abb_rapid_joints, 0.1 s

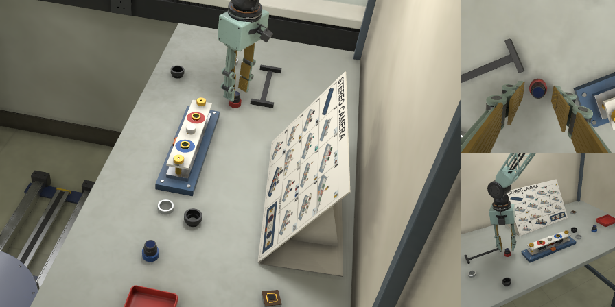R joints -38 54 87 0 39 69, 721 549 862, 0 0 -100, -50 -87 0, 54. Torso joints 165. Base. Camera 889 -829 1851, -9 74 -67, 98 19 8
MoveAbsJ [-38.5,54.1,86.8,-0.1,39.2,68.6], vmax, fine, tool0;
g_MoveTo 54.0;
Set_torso [165.0];
Set_base [0.0,0.0,0.0];

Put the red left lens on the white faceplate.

MoveAbsJ [-38.5,55.7,87.1,-0.1,37.2,68.7], vmax, fine, tool0;
